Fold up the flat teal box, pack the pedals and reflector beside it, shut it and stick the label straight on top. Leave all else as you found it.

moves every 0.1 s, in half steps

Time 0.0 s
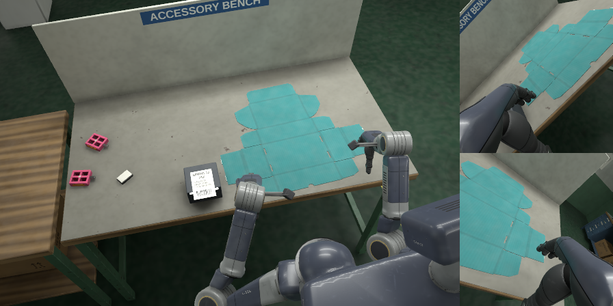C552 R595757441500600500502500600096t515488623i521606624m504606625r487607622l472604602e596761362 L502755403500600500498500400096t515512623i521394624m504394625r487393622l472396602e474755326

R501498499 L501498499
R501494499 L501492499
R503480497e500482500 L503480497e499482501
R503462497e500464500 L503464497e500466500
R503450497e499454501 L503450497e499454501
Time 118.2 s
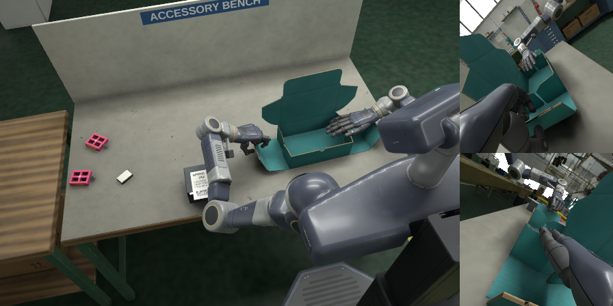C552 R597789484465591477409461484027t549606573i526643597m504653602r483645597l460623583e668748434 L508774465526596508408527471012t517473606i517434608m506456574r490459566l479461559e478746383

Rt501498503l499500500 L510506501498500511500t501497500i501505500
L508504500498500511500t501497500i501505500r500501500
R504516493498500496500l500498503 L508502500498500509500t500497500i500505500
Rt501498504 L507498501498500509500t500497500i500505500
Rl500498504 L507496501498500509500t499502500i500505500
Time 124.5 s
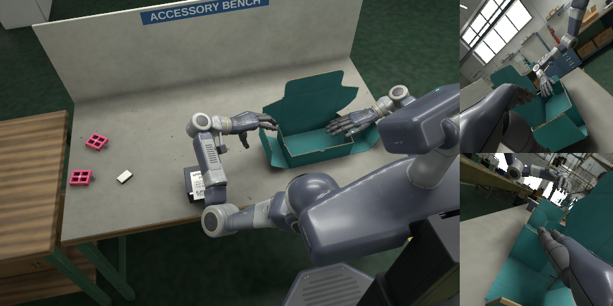C552 R596788484464591478410460484028t552605575i526643597m504653602r483645597l460622587e668748434 L510749461547587515417550474096t515512623i521394624m504394625r487393621l473399604e477746381

Rt499499502
Rl499500500
hold
Rl499500499
Rt500499502l499500499
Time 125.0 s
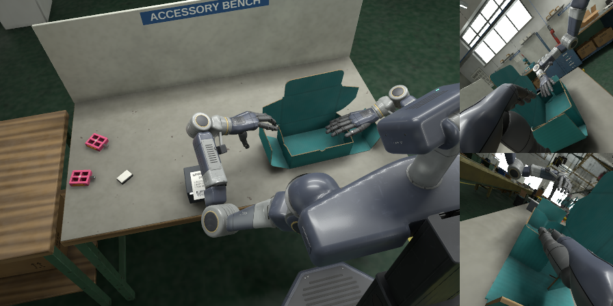C552 R596788484464591478409461484028t550605574i526643597m504653602r483645597l460623586e668748434 L510749461547587515417550474096t515512623i521394624m504394625r487393621l473399604e477746381

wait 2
Rl499500499
Rl499500499
Rl499500498
Rl498501497
Rl498501496
Rl498502496
Rl499501496
Rl498502495
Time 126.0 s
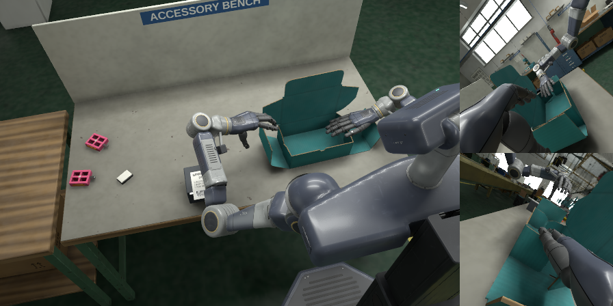C552 R596788484465591478409461484027t550606574i526643597m504653602r483645597l459624584e668748434 L510749461547587515417550474096t515512623i521394624m504394625r487393621l473398604e477746381

Rt501498502l499502495
Rl499500498
Rl500499501
Rt502498503l500498503
Rl501498503
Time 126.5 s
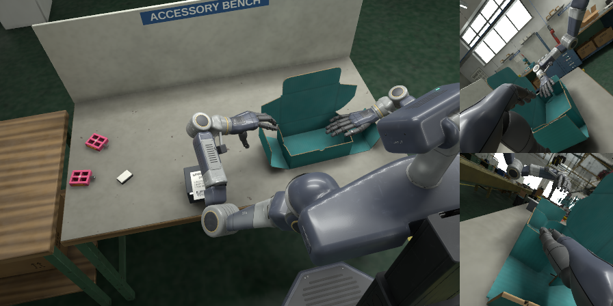C552 R596789484465591477409461485027t548606573i526643597m504653602r483645597l458626578e668748434 L510749461547587515417550474096t515512623i521394624m504394625r487393621l473398604e477746381

Rl501498504
Rl501498504
Rl500498504
Rt501498503
Rl500497504
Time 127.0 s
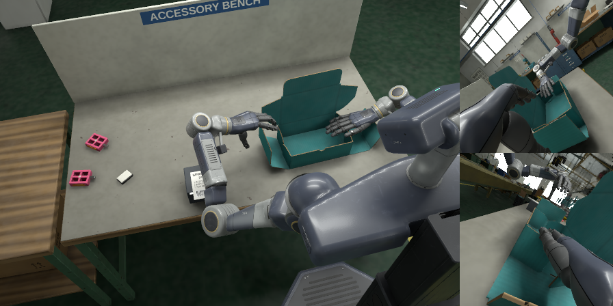C552 R596789484465591477409461484027t549606573i526643597m504653602r483645597l460625581e668748434 L510749461547587515417550474096t515512623i521394624m504394625r487393621l473398603e477746381

Rt501497504
Rl500497504
hold
Rt502498503l500498503
hold
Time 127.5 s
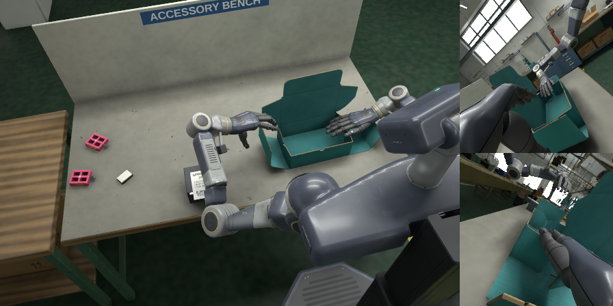C552 R596789484465591477409461484027t548606574i526643597m504653602r483645597l460623584e668748434 L510749461547587515417550474096t515512623i521394624m504394625r487393621l473398603e477746381

Rl499498503
hold
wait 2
Rl499499501
hold
Rt502498502
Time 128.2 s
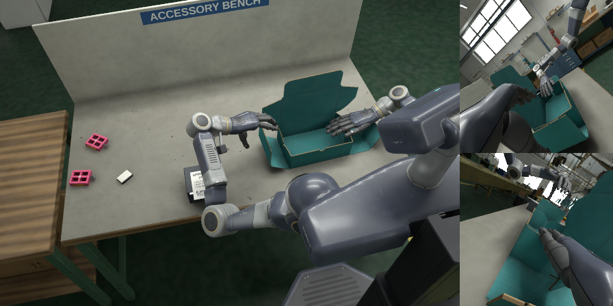C552 R596789484464591478409461484027t549606574i526643597m504653602r483645597l460623585e668748434 L510749461547587515417550474096t515512623i521394624m504394625r487393621l472397603e477746381

Rl499498502
hold
hold
Rl500498502
hold
hold
hold
Rt501498503
hold
hold
hold
Rl499499501
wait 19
Rl499499501
hold
hold
hold
Rl500499502
hold
Rl500499502
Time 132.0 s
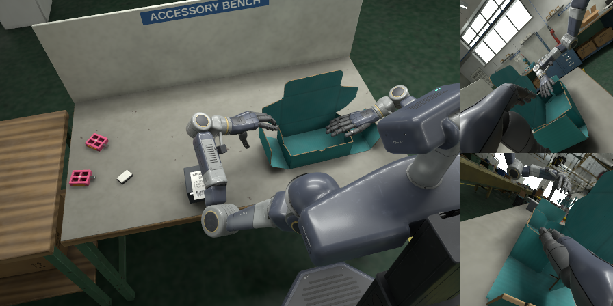C552 R596789484464591477409461484027t549606574i526643597m504653602r483645597l460623585e668748434 L510749461547587515417550474096t515512623i521394624m504394625r487393621l472397603e477746381

Rt502498502l499499501
hold
hold
Rt501499502l499499501
hold
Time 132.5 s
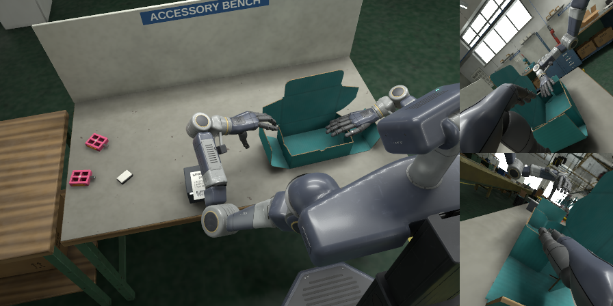C552 R596788484464591478409461484028t550605574i526643597m504653602r483645597l460623586e668748434 L510749461547587515417550474096t515512623i521394624m504394625r487393621l472397603e477746381

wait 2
Rt501498502l499500500
hold
Rl499500500
Rt501499502l499499500
Rl499499500
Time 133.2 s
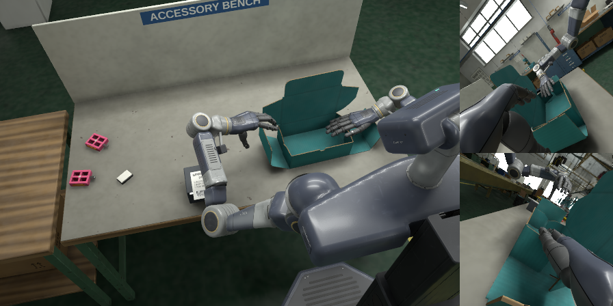C552 R596789484464591478409461484028t549606574i526643597m504653602r483645597l460624584e668748434 L510749461547587515417550474096t515512623i521394624m504394625r487393621l472397603e477746381

hold
Rt501498502l499499500
hold
Rl499500499
Rl499500498
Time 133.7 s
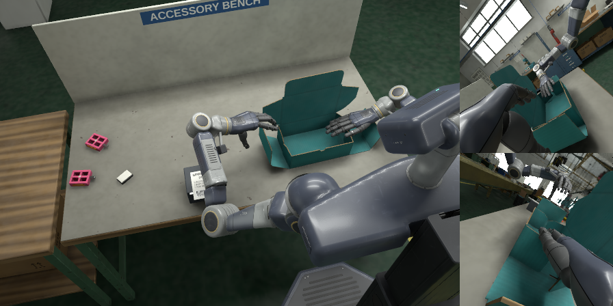C552 R596788484465591478409461484028t549606574i526643597m504653602r483645597l460622586e668748434 L510749461547587515417550474096t515512623i521394624m504394625r487393621l472397603e477746381

Rt501499502l499500498
Rt502498503l498501497
Rt501499502l498502496
Rl498502495
Rl499503494
Rl499502495
Rt501498503l499502495 L500500500t500489502i500504501m500505500r500506500l500504502
Rt501498503l499502495 L496506499500500497500t500482502i500512501m500512500r500513500l500510505
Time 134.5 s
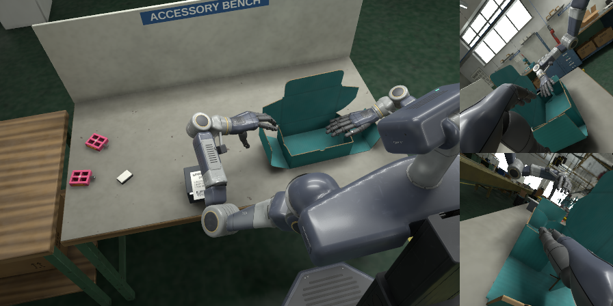C552 R596789484465591478409461484027t550606574i526643597m504653602r483645597l459626581e668748434 L509749461547587515417550474095t515507624i521397625m504397625r487396621l473400605e477746381

Rl499502495 L493512499501500496500i500512501m500512500r500512500l500510505
Rl498502494 L491516498501500493500t500488500i500512500m500512500r500512500l500511504
Rl498502495 L491516498501500493500t500489500i500511500m500512500r500512500l500511502
Rl499501495 L491516498503500494500t500494500i500511500m500512500r500512500l500506501
L491516498503500494500t500498500i500505500m500506500r500505500
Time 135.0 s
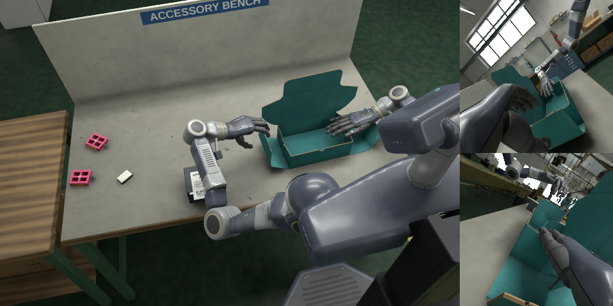C552 R597789484465591477409461485027t549606574i526643597m504653602r483645597l458629576e668748434 L507754460553583517421555475057t515488625i521417626m504416625r487416621l473415609e479748380

Rl499500497 L491516498503500494500t501488499i500503500m500501500r500503500l500500499
Rt501497504l500496504 L493514496503500494500t500498500i500503500m500503500r500503500l500503500
Rl500497504 L493514496503500494500t501490499i500507500m500504500
Rl501497506 L493514496501500493500t501479495i500516498m500510498
Rl501498504 L494516497503500494500t500498500i500502500m500501500
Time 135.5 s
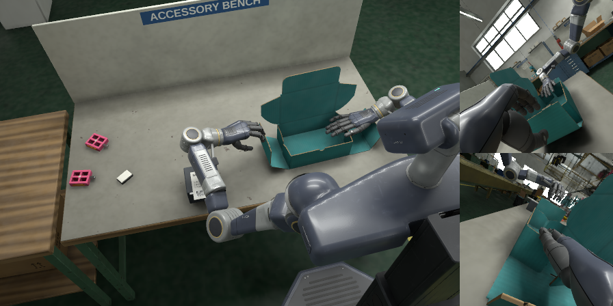C552 R596789484465591476409461485027t548606574i526643597m504653602r483645597l458627577e668748434 L505758460558579518424561476031t516472622i521428625m504423624r487420621l472418609e480751379

Rt501498504l501498505 L496516499501500496500t499509501i500496500m500499500
L497516497501502496500
Rl501498504 L499516499501502496500
Rt502497503l501497504 L499516499501500496500
L500518500501498496500
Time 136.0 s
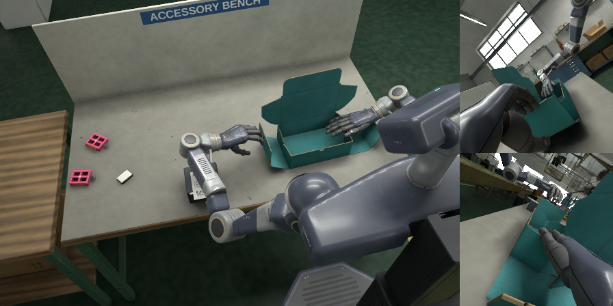C552 R596789484465591477409461485027t548606575i526643597m504653602r483645597l460625582e668748434 L504762459562576519427564477050t515486624i521421625m504420625r487420621l472418609e482752379

Rl500498504 L503518500501500496500
R500516492t503497503l500498503 L503518500501500496500
Rl500497504 L506518500501500496500
R501518490t502498503 L507520501501500496500
R501518490l499498503 L509522502501500496500e503504500
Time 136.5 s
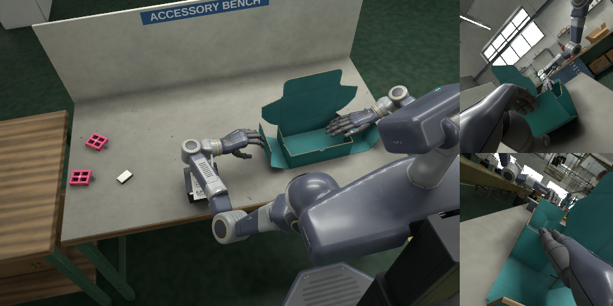C552 R596789484464591477409461485028t549605575i526643597m504653602r483645597l461623585e668748434 L505768460565573520430568478050t515486624i521421625m504420625r487420621l472418609e484754379

R498518490t501499503l499498503 L511522502501500496500
R498518490 L513522501501500496500
R501518490t502498502l499499501 L516520504501500496500
R502518491t502497502l499499501 L526518507503500497500
Rt503497503 L537514510503500497500
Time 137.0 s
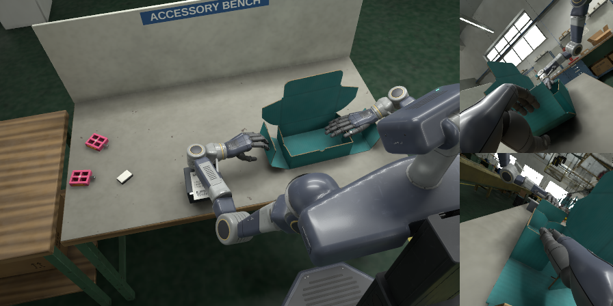C552 R595789483465591477409461484027t548606574i526643597m504653602r483645597l460623585e668749434 L510773461568570521433571479050t515486624i521421625m504420625r487420621l472418609e486757379

Rt503497503l499499501 L546508509
Rt502498503 L546502509499500501500
Rt502498503 L546498509497500503500
L546494509499500504500i501500500e507506498
Rt502497503 L546492509
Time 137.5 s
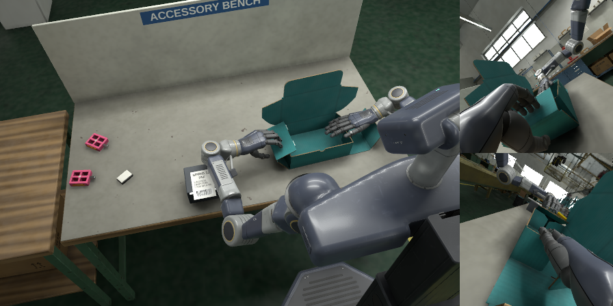C552 R596789483465591477409461485027t550606574i526643597m504653602r483645597l460623585e668749434 L521773464567572521432570479050t515486624i521421625m504421625r487420621l472418609e490760379

Rt504496503 L540492509
Rl499499500 L524494506m500500501
Rt505496504 L510498501
R501518493 Li499500500
Rl500499501
